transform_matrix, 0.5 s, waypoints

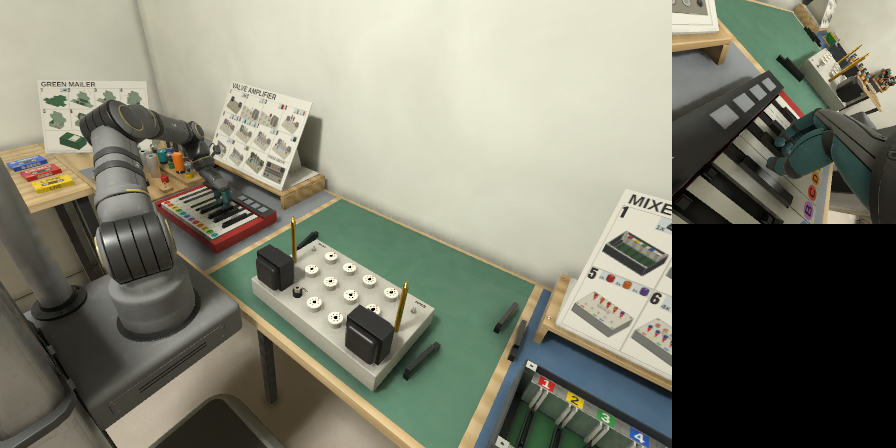R 399 292 64, 0 10 -100, 1 -100 -10, 17, tips 13 24 104, 17 53 105, 3 54 105. Base. Camera -87 -539 610, 65 51 -56, 64 -77 5
matrix: 1.000 0.010 0.004 0.399 0.009 -0.995 0.096 0.292 0.005 -0.096 -0.995 0.064; gripper: 0.017; thumb: 0.013 0.024 0.104; index: 0.017 0.053 0.105; middle: 0.003 0.054 0.105
base: 0.000 0.000 0.000

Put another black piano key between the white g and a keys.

matrix: 1.000 0.009 0.005 0.403 0.009 -0.995 0.095 0.267 0.005 -0.094 -0.996 0.107; gripper: 0.020; thumb: 0.013 0.023 0.105; index: 0.017 0.056 0.106; middle: 0.003 0.056 0.106
